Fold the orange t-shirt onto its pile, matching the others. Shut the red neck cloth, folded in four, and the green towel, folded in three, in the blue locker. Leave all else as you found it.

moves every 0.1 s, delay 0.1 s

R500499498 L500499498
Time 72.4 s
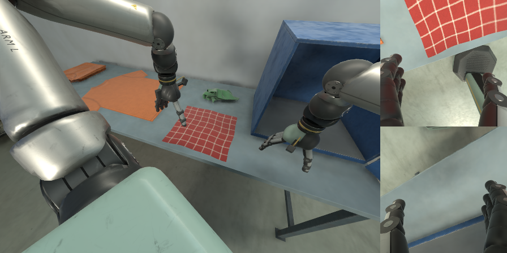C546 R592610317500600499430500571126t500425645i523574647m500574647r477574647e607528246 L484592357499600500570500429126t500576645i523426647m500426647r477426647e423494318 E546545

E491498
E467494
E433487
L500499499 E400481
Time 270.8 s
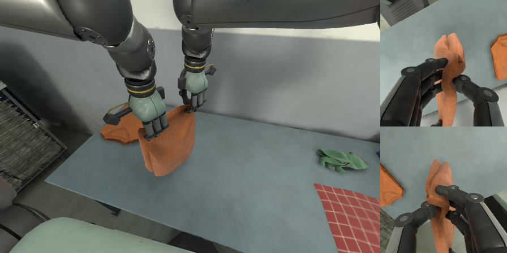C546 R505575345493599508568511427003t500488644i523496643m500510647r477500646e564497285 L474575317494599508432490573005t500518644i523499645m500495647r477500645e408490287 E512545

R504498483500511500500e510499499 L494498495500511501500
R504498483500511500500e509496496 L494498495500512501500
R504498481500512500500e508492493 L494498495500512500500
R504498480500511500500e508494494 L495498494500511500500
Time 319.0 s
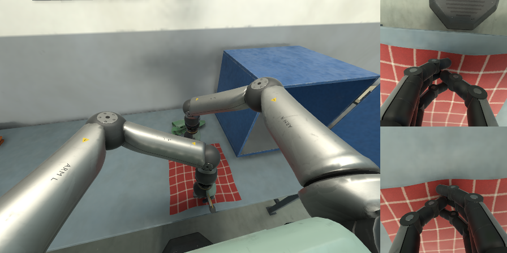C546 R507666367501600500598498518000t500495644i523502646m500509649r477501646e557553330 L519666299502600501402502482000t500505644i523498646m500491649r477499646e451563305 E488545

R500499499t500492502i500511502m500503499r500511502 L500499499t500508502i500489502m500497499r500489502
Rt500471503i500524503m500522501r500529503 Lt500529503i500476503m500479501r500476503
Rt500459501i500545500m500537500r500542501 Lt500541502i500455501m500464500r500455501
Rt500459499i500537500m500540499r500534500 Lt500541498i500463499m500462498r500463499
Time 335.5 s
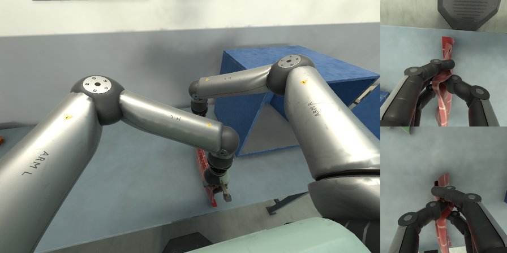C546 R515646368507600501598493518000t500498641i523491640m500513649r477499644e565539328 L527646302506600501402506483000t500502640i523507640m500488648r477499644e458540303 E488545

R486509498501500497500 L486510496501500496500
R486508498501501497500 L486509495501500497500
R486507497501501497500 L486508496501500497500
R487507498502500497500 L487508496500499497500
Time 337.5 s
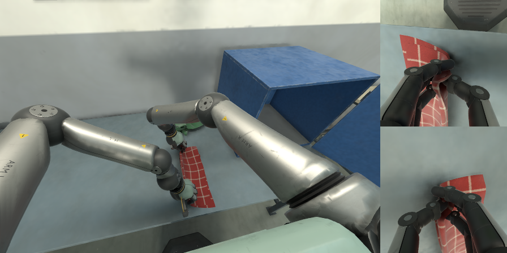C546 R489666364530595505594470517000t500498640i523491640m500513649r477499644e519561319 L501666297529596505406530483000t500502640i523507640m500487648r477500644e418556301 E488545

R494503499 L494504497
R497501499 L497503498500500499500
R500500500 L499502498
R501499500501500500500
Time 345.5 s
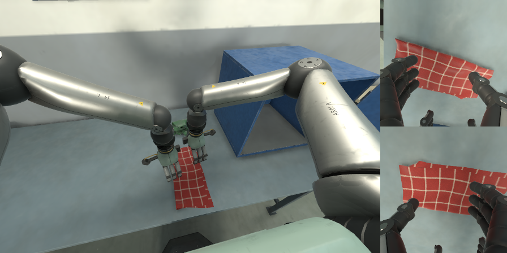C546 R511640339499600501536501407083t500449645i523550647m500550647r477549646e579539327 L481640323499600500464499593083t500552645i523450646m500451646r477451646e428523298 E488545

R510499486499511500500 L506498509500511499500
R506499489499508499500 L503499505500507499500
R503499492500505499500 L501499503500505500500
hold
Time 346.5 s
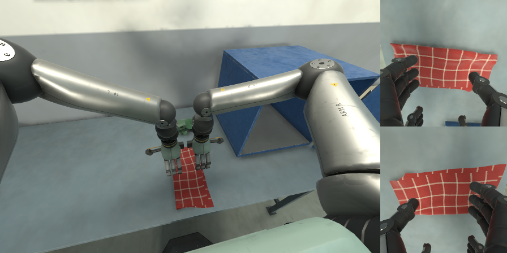C546 R515640333500600500521500402083t500449645i523550647m500550647r477549646e582540326 L483640327499600499479500598083t500552645i523450646m500451646r477451646e430522298 E488545

L499499498
hold
L499499499
hold
R499500499t500502500i500498500m500498500r500498500 L499500499t500497500i500502500m500502500r500502500
R499502499t500505500i500495500m500495500r500495500 L499502499t500494500i500505500m500505500r500506500
R499505499500501500500 L500505499
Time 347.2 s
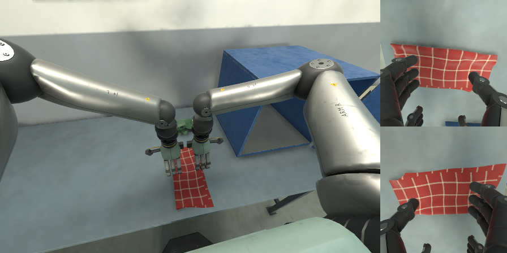C546 R515640333500600500521500402080t500450645i523548647m500548647r477548646e582540326 L483640327499600499479500598080t500550645i523452646m500452646r477453646e430523298 E488545

R499509498i500495500m500495500r500495500 L501510500500501500500i500505500m500505500r500506500
R499513498500501500500i500495500m500495500r500495500 L500513501500502500500i500505500m500505500
R498516498500502500500t500502500 L500515501
R498518498499502500500t500503500 L500518501500502499500t500498500
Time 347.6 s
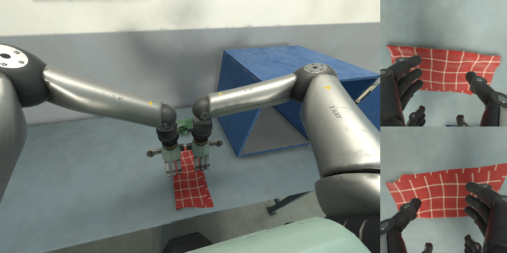C546 R514646332500600500518500402071t500453645i523542647m500542647r477542646e581544327 L484645327499600499481501598071t500546645i523458646m500458646r477458646e431526300 E488545

R498518498500502500500t500503500 L500519500500502499500t500497500
R499518498500502500500t500502500i500499500m500499500r500499500 L500518500501502500500t500501500
R499518498500502500500t500507500i500496500m500495500r500496500 L500519500501502500500t500496500i500503500m500503500r500503500
R499518499500502500500t500501500i500499500m500499500r500499500 L500518500t500499500i500501500m500501500r500501500e505512504
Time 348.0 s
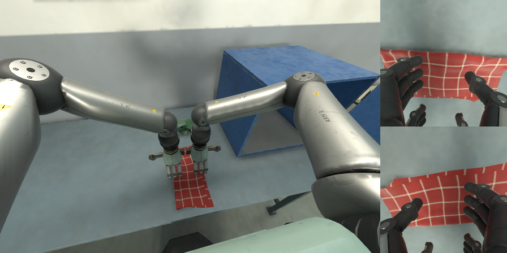C546 R514654332500600499515499401066t500456645i523541647m500541647r477540646e579549328 L484654328500600499484501599068t500545645i523459646m500459646r477459646e433533302 E488545

R499518498t500501500r500501500 L500519499500501500500t500497500i500502500m500501500r500502500e506512504
R500518499m500502500 L500518499t500499500i500499500m500499500r500499500e504515504
R500518499i500501500r500501500 L499519499e499521504
R500517499 L499518499e494523503
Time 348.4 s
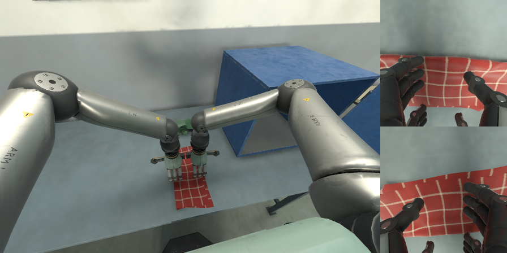C546 R514663332500600499515499401065t500458645i523540647m500541647r477541646e578555328 L484663328500600499485501599066t500543645i523460646m500460646r477459646e434540304 E488545

R499515499 L499515499
R500512498 L499513499
R500507499 L500508499
R500505499 L500505499
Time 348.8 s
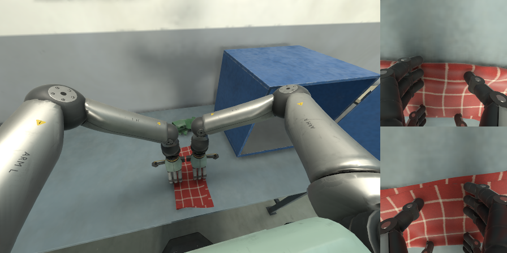C546 R514668332500600499515499401065t500458645i523540647m500541647r477541646e577558328 L484669328500600499485501599066t500543645i523459646m500460646r477459646e434545304 E488545

L500502499
L500500499500500499500
hold
hold
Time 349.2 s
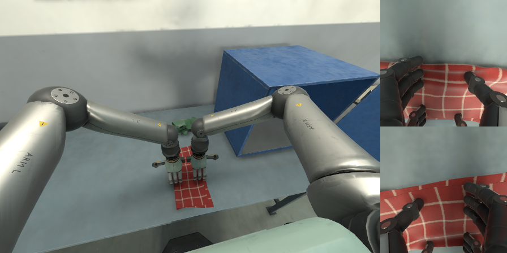C546 R514669332500600499515499401065t500458645i523540647m500541647r477541646e577558328 L484669328500600499485501599066t500543645i523459646m500459646r477459646e434546304 E488545

L500500499
R500501499 L500501499
L499502499
R500501499 L499502499
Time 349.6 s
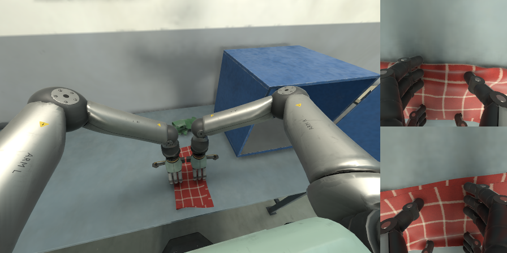C546 R514669332500600499514499401065t500458645i523540646m500541647r477541646e577559328 L484670328500600499485501599066t500543645i523459646m500460646r477459646e434546304 E488545

R500502499i500501500 L499503499
hold
hold
Lm500499500
R500502499
Ri500501501 Lm500498501
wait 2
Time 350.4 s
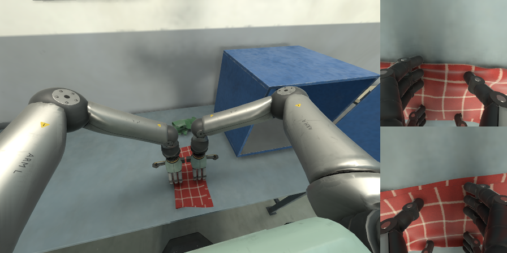C546 R514669333500600499514499401066t500458645i523540646m500541647r477541646e576559329 L484670329500600499485501599066t500543645i523459646m500460647r477459646e434547305 E488545

Rt500503500i500497500m500497500r500497500 Lt500497500i500503500m500502500r500503500
R500502499500500500500t500505500i500495500m500495500r500495500 L499502498t500495500i500505500m500505500r500505500
hold
Rt500503500i500499500m500499500r500499500 Lt500495500i500504500r500504500
Rt500515498i500493499m500493499r500493499 Lt500491499i500504500m500504500r500504500
R500501499t500526494i500487498m500487498r500487498 Lt500479496i500510499m500510499r500510499
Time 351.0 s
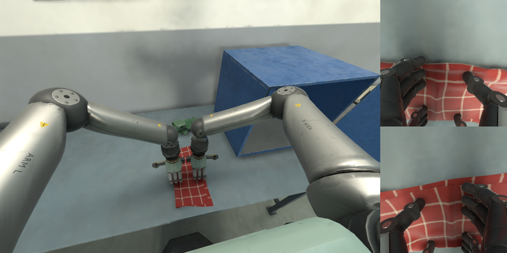C546 R514669333500600499514499401059t500460645i523538646m500537647r477537646e576559329 L484670328500600500485500599059t500540645i523464647m500463646r477464646e434546305 E488545

Rt500527493i500485498m500485498r500485498 Lt500473493i500514498m500515498r500514498
Rt500518496i500488499m500488499r500488499 Lt500480495
R500500499t500506500 Lt500491498i500508499m500509499r500508499
Rt500498503i500496501 Lt500500502m500505500r500504500
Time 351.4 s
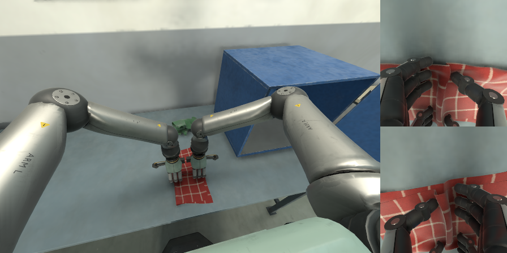C546 R514670332500600498514498401018t500486640i523522644m500522645r477521645e576559329 L484671328500600499485501599022t500516640i523478645m500477644r477477645e434547304 E488545

Rt500495503m500498501r500498501 Lt500504503i500502501m500502501r500502501
Rt500495503m500499501r500500501 Lt500505503r500500501
Rt500494502i500502501m500502501r500502501 Lt500506502i500498501m500498501r500498501
R499500500500500500500t500490502i500506501m500506501r500506501 Lt500509502i500494501m500495501r500494501
Rt500489502i500508501m500508501r500509501 Lt500511502i500492501m500493501r500492501
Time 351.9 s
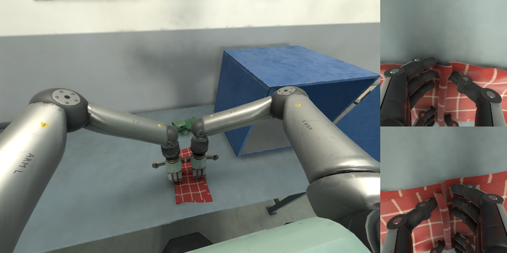C546 R514670332500600498514498401023t500480643i523521645m500521646r477521646e576559329 L484670328500600499485501599025t500520643i523479646m500478645r477478645e434547305 E488545

Rt500490501i500508501m500508501r500508501 Lt500510502i500492501m500493501
R500501498t500492501i500507501m500507501r500507501 Lt500510502i500493501m500494501r500494501
Rt500493501i500506502m500505501 L500502499499500500500t500508502m500495501
R500501499t500494501r500504501 Lt500508502i500496501r500497501
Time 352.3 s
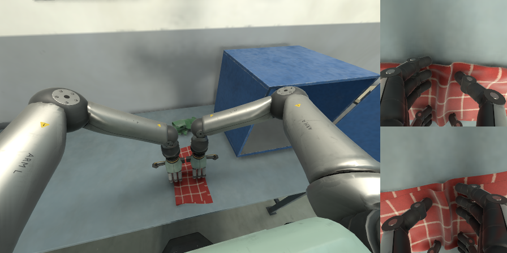C546 R514669332500600498514498401042t500470645i523528646m500529646r477529647e576559329 L484670328500600499485501599040t500529644i523470647m500471646r477471646e434547305 E488545

Ri500504501r500503500 Li500499500m500497501
Rm500502500 Li500501500r500499500
Rt500500499i500501500m500500499r500500499 Li500502500r500501500
Rt500506499i500497500m500497500r500496500 Lm500500501
Rt500512498i500494499m500494499r500493499
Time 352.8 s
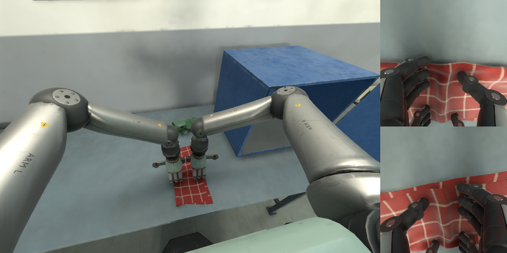C546 R514669332500600498514498401045t500468645i523529646m500530646r477530646e576559329 L484670328500600499485501599044t500531645i523470647m500469647r477470647e434547305 E488545

Rt500517496i500491498m500491498r500491498
R500501500500500500500i500492499m500492499r500492499 Lr500501500
Rt500506499 Lm500501500
Ri500497500m500497500r500497500
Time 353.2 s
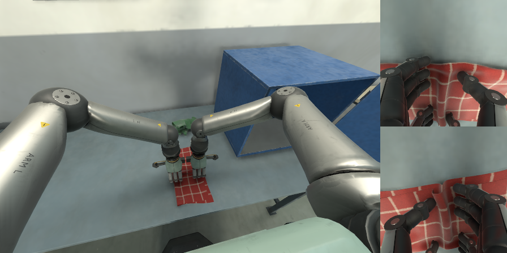C546 R514670332500600498514498401022t500482641i523521645m500522645r477522645e576559329 L484670328500600499486501599044t500532645i523471647m500470647r477471647e434546305 E488545

R500500499t500499502i500498501
Rt500505500i500496500m500495500r500495500 L499503499t500498501i500504500m500504500r500504500
R500501499t500515495i500491498m500490498r500490498 Lt500495500i500506500m500506500r500505500
Rt500522489i500486496m500486496r500486496 L499502499r500506500
R499502500t500520490i500487496m500487496r500487496 Lt500495500i500506500m500506500r500506500
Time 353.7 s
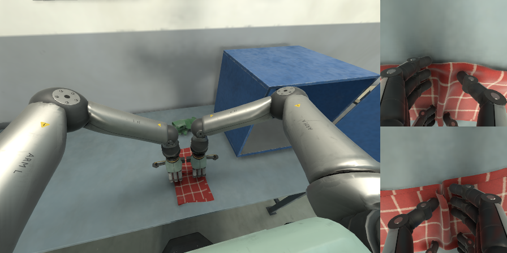C546 R514670332500600498514498401003t500492639i523512643m500513644r477513644e576559329 L484670329500600499485501599037t500529645i523475647m500474647r477475647e434546305 E488545

Rt500514493i500490497m500489497r500490497 Lt500495500i500506500m500506500r500505500
R500501499i500493498r500492498 Lt500495500i500506500m500506500r500506500
Rt500511495i500494499m500488497 L499503498t500495500i500506500m500506500r500506500
Lt500495500i500506500m500506500r500506500
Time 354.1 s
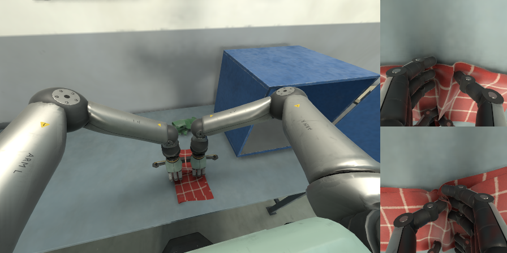C546 R513670332500600498514498401000t500496638i523505642m500513645r477506642e576559329 L484670329500600499485501599026t500524645i523482647m500481647r477482647e434547305 E488545

Rt500512494i500495499m500487496r500494498 Lt500495500i500506500m500506500r500506500
Rt500513493m500486495r500494498 L499502498t500495500i500506500m500506500r500506500
Ri500495498r500494498 Li500506500m500505500r500506500
Rt500514493r500494498 L499503498t500496501i500506500m500505500r500506500
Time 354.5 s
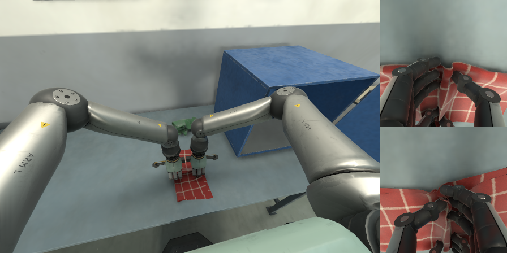C546 R513670333500600498514498401000t500496638i523503642m500513645r477505643e576559329 L484670328500600499485501599014t500520645i523489647m500488647r477488647e434547305 E488545

Rm500485495 Lt500496501i500506500m500505500r500506500
Rr500494498 Lt500496501i500506500m500505500r500506500
Ri500495499 L499502498t500495500i500506500m500506500r500506500
Rt500514492r500493497 Lt500495500i500506500m500506500r500507500
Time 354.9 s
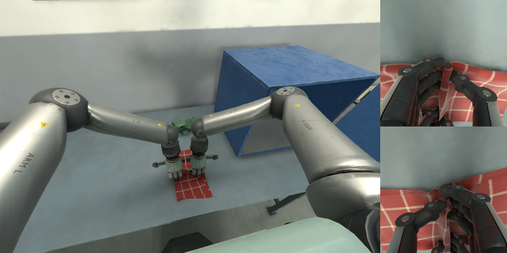C546 R513670333500600498514498401000t500497639i523502642m500513645r477505643e576559329 L484670329501600499485501599006t500516645i523495647m500492647r477494647e434547305 E488545

R501502498i500495498m500484494 Lt500497500i500505499m500506499r500506499
Rt500515492 Lt500495498i500504498m500504498r500504498
Rm500483494r500493497 Lt500483492i500509495m500510495r500509495
Lt500474486i500514492m500516492r500514492
